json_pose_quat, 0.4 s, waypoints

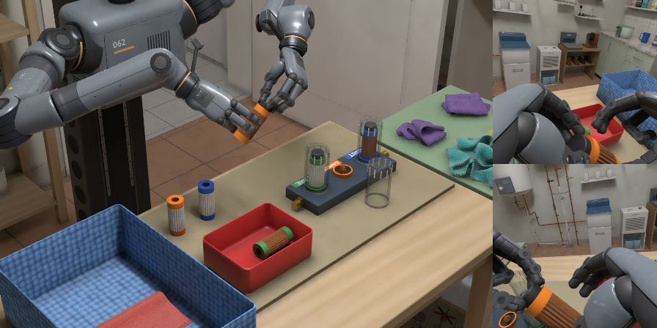R 510 9 1085, 10 70 -71, 99 -14 0, 55, tips 17 11 123, 27 83 125, 6 82 125, -13 40 67. L 518 74 1106, -10 -70 -71, -99 14 0, 19, tips 16 -28 123, 25 -64 125, 6 -64 124, -13 -42 57. Base. Camera 1738 -1019 1990, -64 54 -54, 65 76 -1
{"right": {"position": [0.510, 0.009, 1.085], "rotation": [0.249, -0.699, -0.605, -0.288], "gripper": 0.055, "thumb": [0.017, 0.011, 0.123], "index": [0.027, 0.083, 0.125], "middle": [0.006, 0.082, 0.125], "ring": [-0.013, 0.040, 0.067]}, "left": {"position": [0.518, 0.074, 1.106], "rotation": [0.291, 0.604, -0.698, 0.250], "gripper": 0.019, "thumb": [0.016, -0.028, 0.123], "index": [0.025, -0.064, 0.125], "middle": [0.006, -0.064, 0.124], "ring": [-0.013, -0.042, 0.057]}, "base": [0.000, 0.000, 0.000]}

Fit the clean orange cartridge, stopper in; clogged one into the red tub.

{"right": {"position": [0.513, 0.032, 1.063], "rotation": [0.253, -0.699, -0.603, -0.289], "gripper": 0.044, "thumb": [0.017, 0.020, 0.124], "index": [0.027, 0.078, 0.125], "middle": [0.006, 0.076, 0.125], "ring": [-0.013, 0.040, 0.066]}, "left": {"position": [0.518, 0.074, 1.107], "rotation": [0.292, 0.604, -0.698, 0.250], "gripper": 0.004, "thumb": [0.023, -0.069, 0.103], "index": [0.023, -0.040, 0.115], "middle": [0.006, -0.044, 0.114]}, "base": [0.000, 0.000, 0.001]}
